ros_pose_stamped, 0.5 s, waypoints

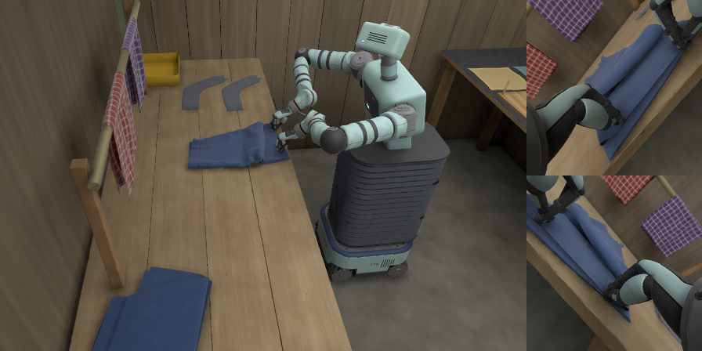R 514 -119 816, 31 5 -95, 94 14 31, 0, tips 11 41 102, 18 37 103, 3 38 105. L 510 37 816, 16 -2 -99, -98 11 -16, 0, tips 11 -44 101, 17 -31 101, 3 -40 106. Base. Camera 808 1422 1893, -12 -75 -66, -99 13 4
right_pose: {position: {x: 0.5138, y: -0.1189, z: 0.8158}, orientation: {x: 0.643, y: 0.750, z: 0.119, w: 0.101}}
right_gripper: {position: 0.0000}
right_thumb: {thumb_x: 0.0114, thumb_y: 0.0412, thumb_z: 0.1020}
right_index: {index_x: 0.0178, index_y: 0.0365, index_z: 0.1035}
right_middle: {middle_x: 0.0032, middle_y: 0.0380, middle_z: 0.1047}
left_pose: {position: {x: 0.5098, y: 0.0375, z: 0.8162}, orientation: {x: -0.664, y: 0.743, z: -0.061, w: 0.055}}
left_gripper: {position: 0.0000}
left_thumb: {thumb_x: 0.0111, thumb_y: -0.0439, thumb_z: 0.1006}
left_index: {index_x: 0.0165, index_y: -0.0311, index_z: 0.1006}
left_middle: {middle_x: 0.0030, middle_y: -0.0403, middle_z: 0.1058}
base: {forward: 0.0000, left: 0.0000, turn_left: 0.000}

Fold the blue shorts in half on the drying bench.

right_pose: {position: {x: 0.5163, y: -0.1187, z: 0.8277}, orientation: {x: 0.644, y: 0.750, z: 0.118, w: 0.099}}
right_thumb: {thumb_x: 0.0174, thumb_y: 0.0699, thumb_z: 0.0830}
right_index: {index_x: 0.0141, index_y: 0.0159, index_z: 0.0902}
right_middle: {middle_x: 0.0051, middle_y: 0.0257, middle_z: 0.0969}
left_pose: {position: {x: 0.5241, y: 0.0438, z: 0.8562}, orientation: {x: -0.619, y: 0.781, z: -0.067, w: 0.052}}
left_thumb: {thumb_x: 0.0175, thumb_y: -0.0693, thumb_z: 0.0832}
left_index: {index_x: 0.0144, index_y: -0.0158, index_z: 0.0901}
left_middle: {middle_x: 0.0044, middle_y: -0.0263, middle_z: 0.0970}
